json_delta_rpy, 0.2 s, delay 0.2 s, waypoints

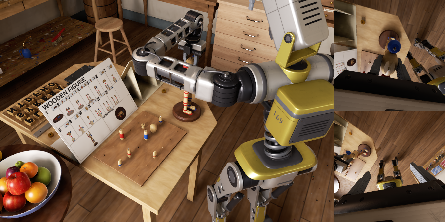R 392 -94 546, 0 0 -100, 0 -100 0, 110. L 425 192 297, 0 0 -100, -74 -67 0, 37. Base. Camera -551 577 983, 70 -20 -68, -27 -96 0

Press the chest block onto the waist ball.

{"right": {"position": {"x": -0.1, "y": -0.1, "z": -0.3}}, "left": {"position": {"x": -0.1, "y": 0.2, "z": -2.3}, "rotation": {"roll": 0.1, "pitch": 0.0, "yaw": 0.5}, "grip": 0.43}, "base": {"forward": -0.2, "left": 0.0, "turn_left": 0.0}}
